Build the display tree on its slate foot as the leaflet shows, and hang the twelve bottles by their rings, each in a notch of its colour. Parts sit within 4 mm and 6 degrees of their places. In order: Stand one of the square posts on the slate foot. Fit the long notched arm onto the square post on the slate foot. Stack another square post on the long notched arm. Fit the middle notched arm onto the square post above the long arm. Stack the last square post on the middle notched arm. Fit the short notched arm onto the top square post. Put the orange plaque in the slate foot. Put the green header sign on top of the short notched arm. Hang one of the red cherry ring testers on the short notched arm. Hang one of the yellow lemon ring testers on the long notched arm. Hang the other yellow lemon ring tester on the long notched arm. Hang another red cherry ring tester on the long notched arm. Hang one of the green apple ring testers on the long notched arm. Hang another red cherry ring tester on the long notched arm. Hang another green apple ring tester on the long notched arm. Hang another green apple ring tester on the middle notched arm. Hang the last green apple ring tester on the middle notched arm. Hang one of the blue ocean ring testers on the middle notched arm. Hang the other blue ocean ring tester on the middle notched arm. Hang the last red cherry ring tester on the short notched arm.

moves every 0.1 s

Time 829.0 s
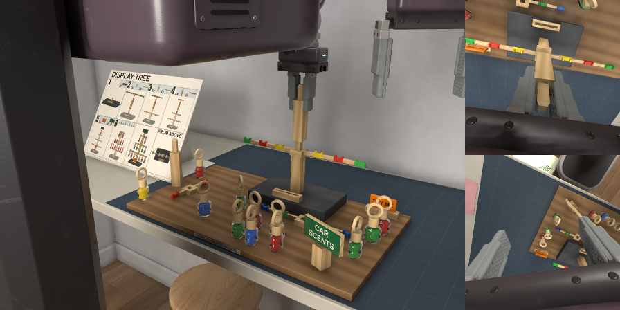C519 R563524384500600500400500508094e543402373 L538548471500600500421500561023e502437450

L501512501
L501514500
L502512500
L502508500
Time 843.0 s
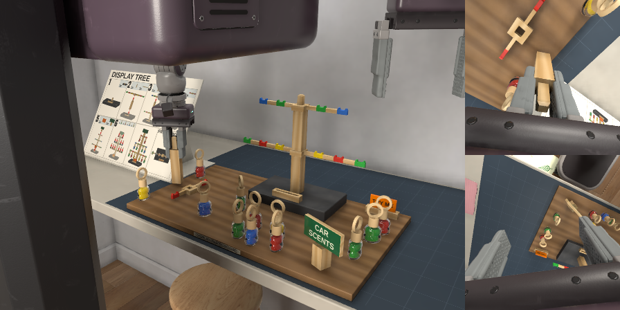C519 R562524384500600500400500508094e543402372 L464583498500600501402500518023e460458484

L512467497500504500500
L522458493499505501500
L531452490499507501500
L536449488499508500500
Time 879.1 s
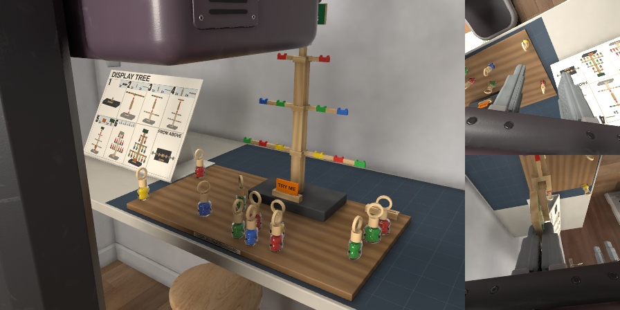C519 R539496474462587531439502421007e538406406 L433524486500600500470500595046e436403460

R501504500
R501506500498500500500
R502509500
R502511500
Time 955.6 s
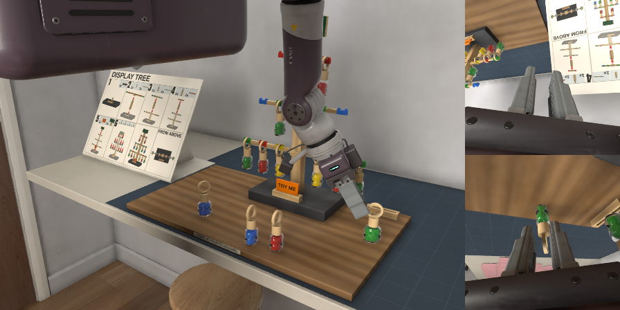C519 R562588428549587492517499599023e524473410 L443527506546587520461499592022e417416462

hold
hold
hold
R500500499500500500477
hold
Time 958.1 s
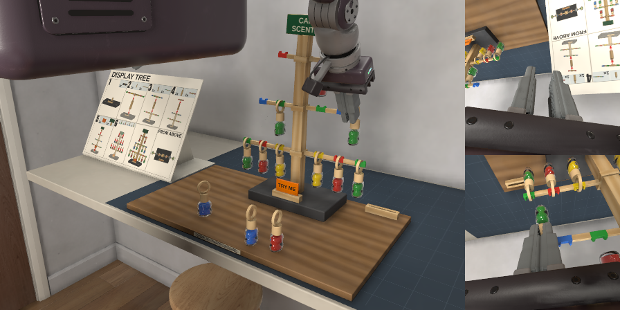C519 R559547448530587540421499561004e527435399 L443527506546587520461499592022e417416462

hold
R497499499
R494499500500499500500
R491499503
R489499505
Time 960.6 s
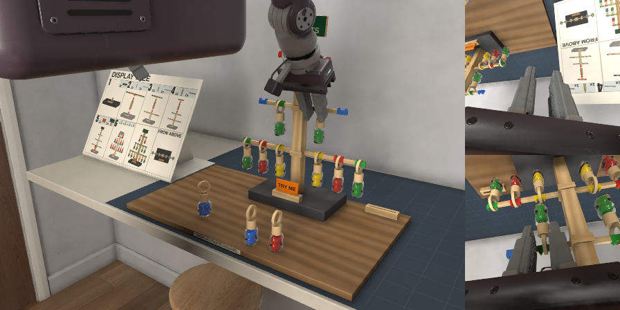C519 R544549459529587540420499561021e517437407 L447535498546587520460499592022e420419463

R495490490500498500500 L522536457500499500500
R496486482500496501500 L522537456
R500483476501494501500 L522537455501499500500
R511484468501493500500 L522536456501499501500
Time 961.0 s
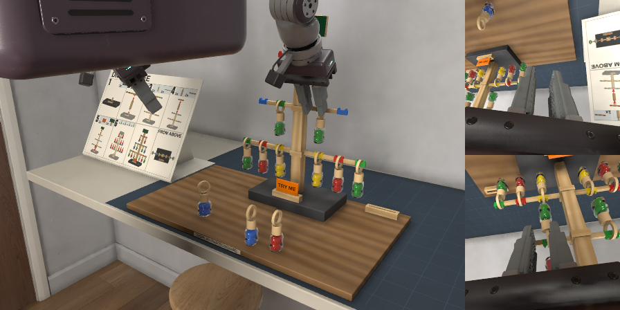C519 R543543453527587542417499556021e517431402 L457551480546587521459500591022e429432462

R523486461500491500500e524483473 L523536456500498501500
R531486455500490501500e533482471 L524537456
R534486452500489501500 L523537457
R535486451500488501500 L521534460501499499500
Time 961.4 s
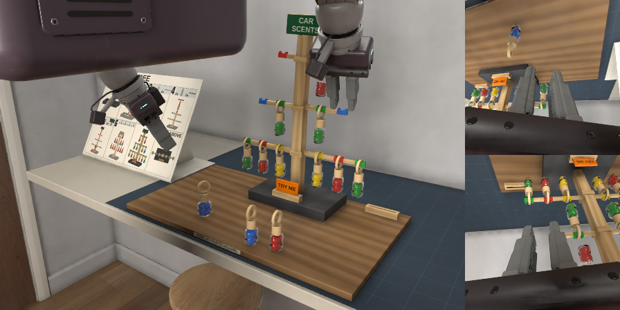C519 R555537435521587546410499543021e529423389 L467568462544587521458499591022e445449457

R534486450500488501500 L518529465
R534485450500489501500 L513521474500499500500
R533485451500489500500 L509512483
R531486454500490500500 L504505492
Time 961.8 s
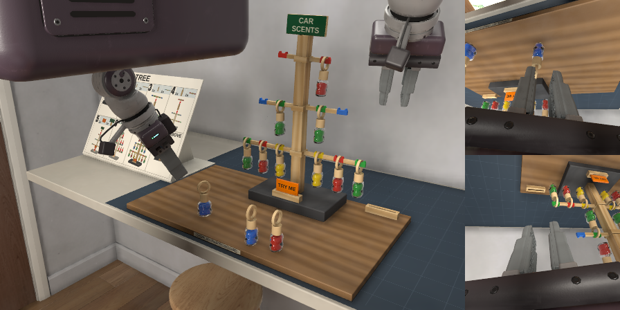C519 R569531414512586549404498527021e544416373 L473578450544587522456499590022e457460450

R527488459500491500500
R519492471500493500500
R512495482499496500500
R505497491499498500500
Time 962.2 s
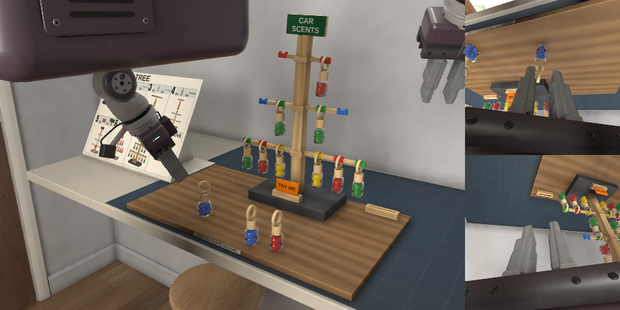C519 R579528401507586550401498517021e550414362 L473578450544587522456499590022e457461450

hold
hold
R499499500
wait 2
R498499500 L500500500
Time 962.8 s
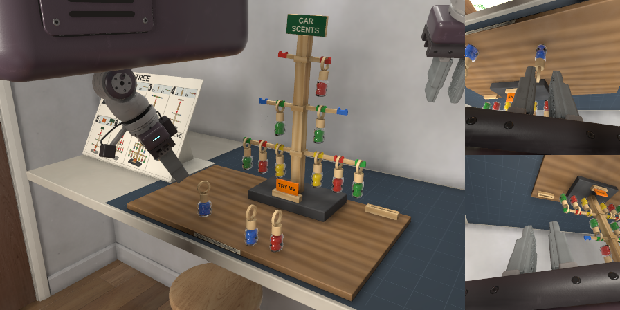C519 R579528400507587549401498516021e551414362 L473578450544587522456499590022e457461450

R498499501 L499500501
hold
hold
hold
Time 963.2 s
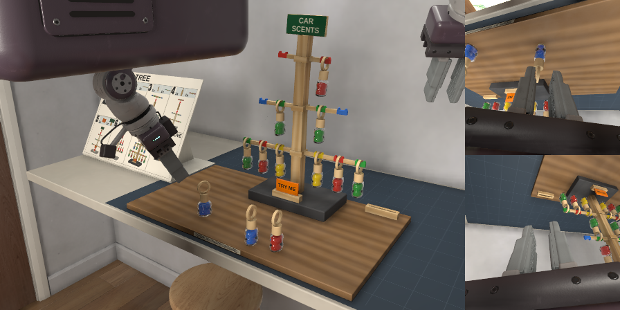C519 R579528401507587549401498516021e550414362 L473578450544587522456499590022e457461450

L504504501
L508509502500501499500
L511516503
L512521505
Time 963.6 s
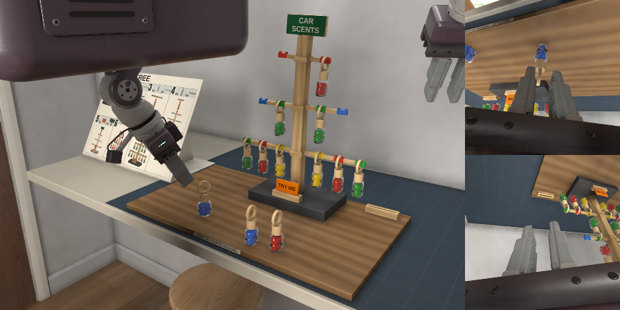C519 R579527401507587549401498516021e550414362 L476582451545587522457500590022e459465449

L511519505500501500500
L507513503
L503506501
hold
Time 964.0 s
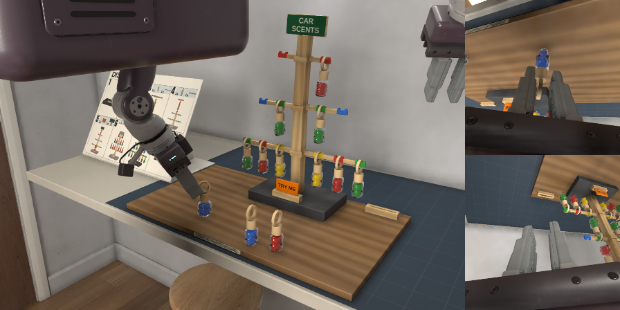C519 R579528401507587549401498516021e550414362 L480589453545587521458500591022e461471448

hold
hold
L499500500500500500479
hold
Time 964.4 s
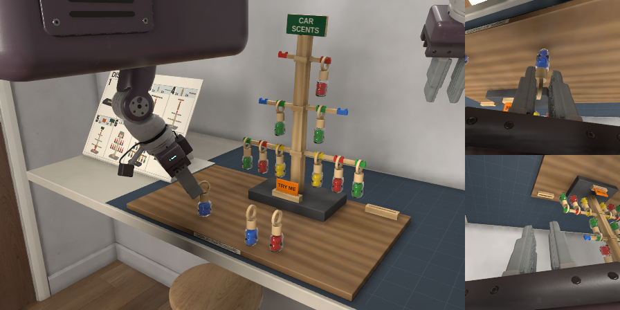C519 R579528401507587549401498516021e550414362 L480589453545587521458500591008e461471448

hold
hold
L499498500
L499493500500499500500
L499486501500497500500
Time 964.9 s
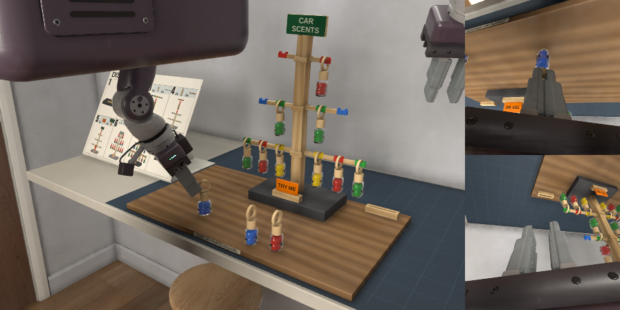C519 R579528401507587549401498516021e550414362 L480588453545587522457500590005e461469448

L504479505500495500500
L510473512500493499500
L519469521500491499500
L526467529500489500500
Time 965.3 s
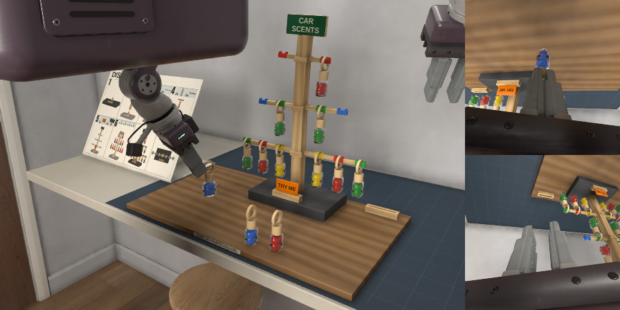C519 R579528401507587549401498516021e550414362 L485577458543586526449500586005e463458447

L530465534500487500500
L531463536500486500500
L531462535500486500500
L531462534501486500500
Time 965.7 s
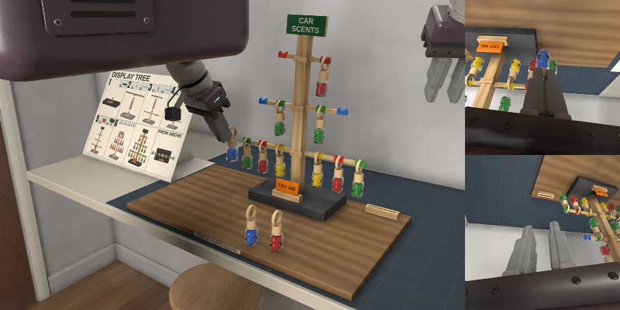C519 R579528401507587549401498516021e550414362 L498562473537587534433500574005e467444444

L529465532501488500500
L525470528500489500500
L517478520500492500500
L510486512500496500500
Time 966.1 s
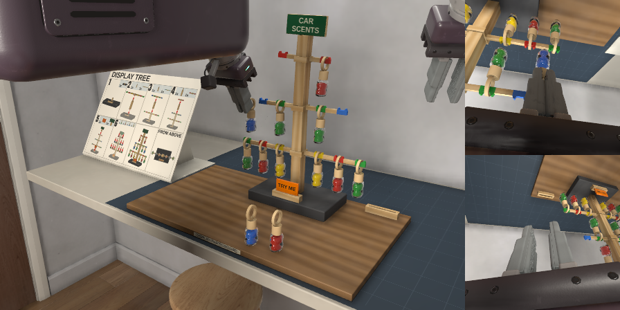C519 R579528401507587549401498516021e550414362 L509549484531587539422500562005e470436443

hold
L500497501501499499500
hold
hold
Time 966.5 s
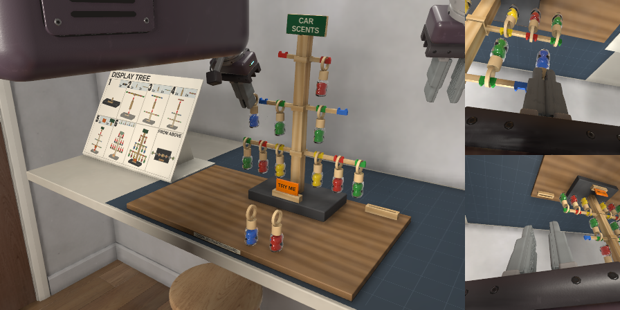C519 R579528401507587549401498516021e550414362 L510548486531586540421500561005e471435443

hold
hold
L498499501
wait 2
L498499500
hold
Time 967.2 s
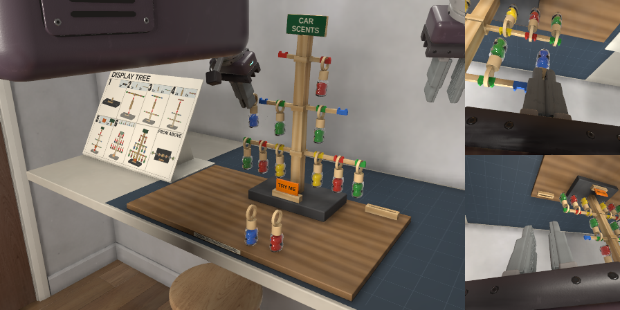C519 R579528401507587549401498516021e550414362 L510548486531586540421500561005e470435443

hold
L502499498
L505499495
L507500493
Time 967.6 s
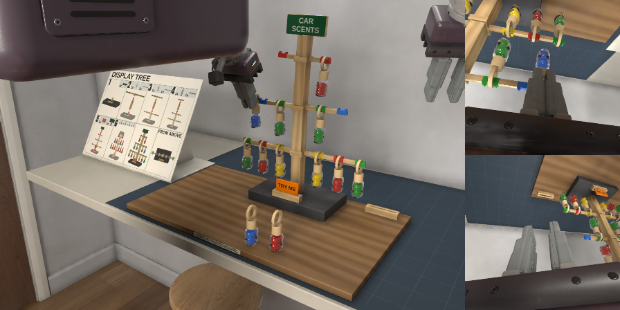C519 R579528401507587549401498516021e550414362 L512548485530586540420500561005e471435443

L508499492
L507499493
L505500495
L503503497
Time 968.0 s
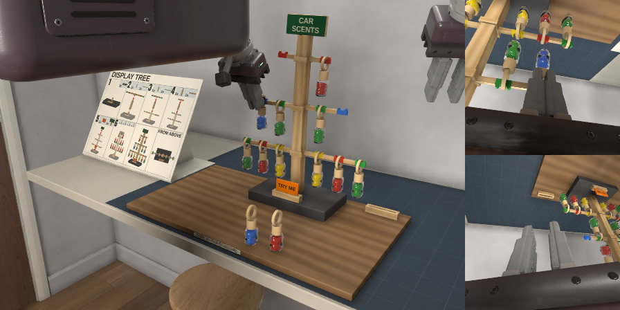C519 R579528401507587549401498516021e550414362 L515548482530586540420500561005e474435441

L501507499
L499505500
hold
hold
hold
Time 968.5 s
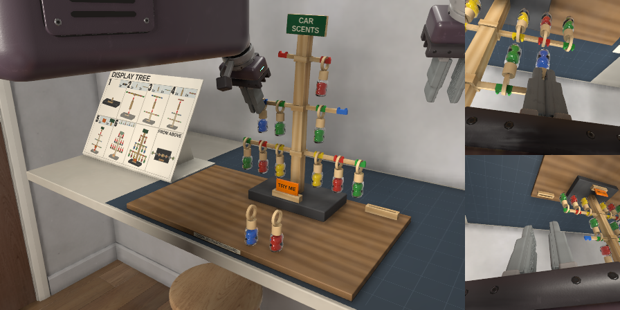C519 R579528401507587549401498516021e550414362 L516550482531586540421500561005e474437441

hold
R493503501500501500500 L498499500500500500517
R487508504500502500500
R476515507500504500500
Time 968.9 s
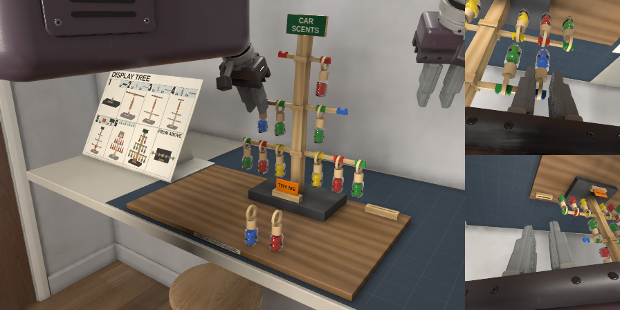C519 R576530402507587549402498518021e550415363 L516550482530586540421500561022e474437441

R466521509500506500500 L498499499
R457527511500508499500 L495495496500501500500
R452531511500509499500 L491491494500502500500
R451532511500510499500 L485486493500503500500
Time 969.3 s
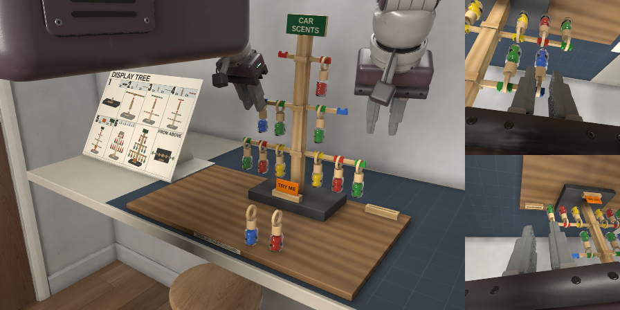C519 R557543407513587548405498530021e544423372 L513548481531586540422500562022e473435440

R451531511500510499500 L478484493500505500500
R451531510499509499500 L470484502500506500500
R450531510499509500500 L462487512500508500500
R450532512500509500500 L454488519500509500500
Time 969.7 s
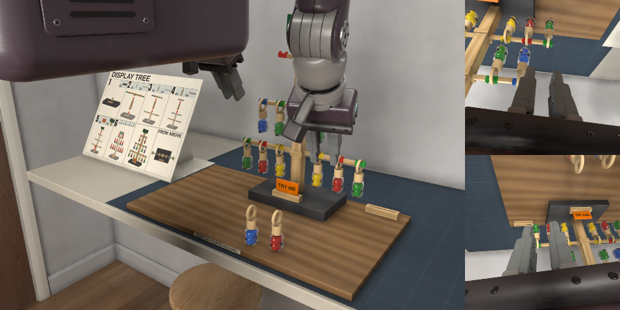C519 R537557412520587545410498543021e531436389 L500541483535586537429499570022e463428442

R450532513500509500500 L448487522500510500500
R450531512500509500500 L446486522499510500500
R451530512500509500500 L447485522500511500500
R455527510501508500500 L448486521500511500500
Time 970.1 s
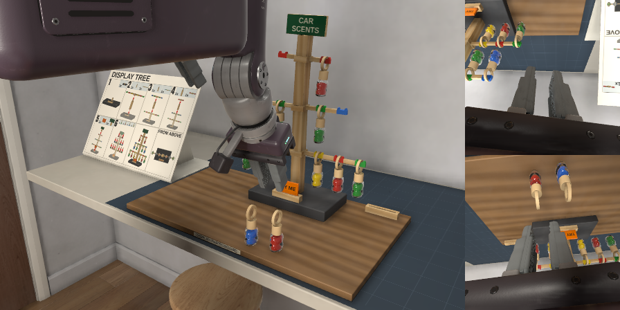C519 R516571418526587542416499554021e506451404 L477536493541586530441500581022e446421452

R461524508501507500500 L447486521500511500500
R472517506500505500500 L447486521500510501500
R483510503500503501500 L449486522500510501500
R493504501 L454487520500510501500
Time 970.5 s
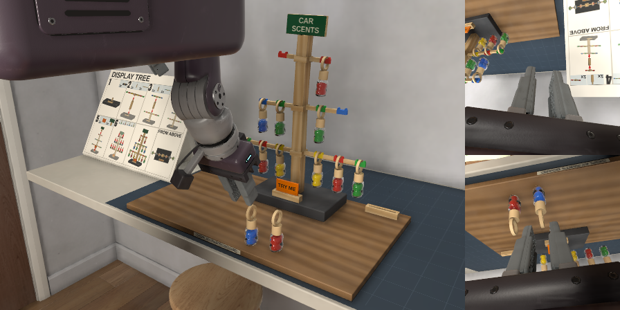C519 R505577421529587540420499560021e488459406 L455530502545586523454500589022e428417460

L460489516500508500500
L471492512501506500500
R500499498500500500500 L482495507
L492497502500501501500
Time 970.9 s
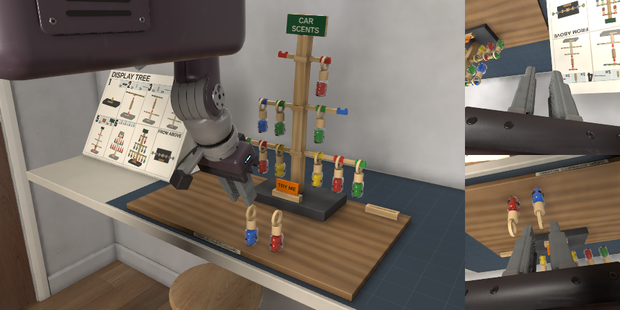C519 R505577421529587540420499560021e488459406 L444527507547586520461500592022e418416463

hold
hold
hold
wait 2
L501498498
